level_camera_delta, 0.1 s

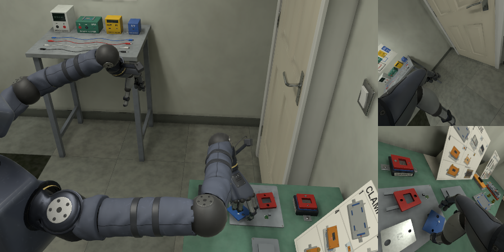R 170 878 778, 0 100 3, 57 2 -82, 66, tips 15 6 124, 24 87 125, 7 87 125, -10 41 64, -21 39 59. L -195 674 1122, 0 100 0, -40 0 -92, 96, tips 15 12 123, 21 -106 124, 4 -106 125, -13 -107 122, -28 -104 102. Base. Camera 916, 0 59 81, 100 0 0

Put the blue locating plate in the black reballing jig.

R499499502t500500500i500500500m500500500r500499502l500499500 L500500500
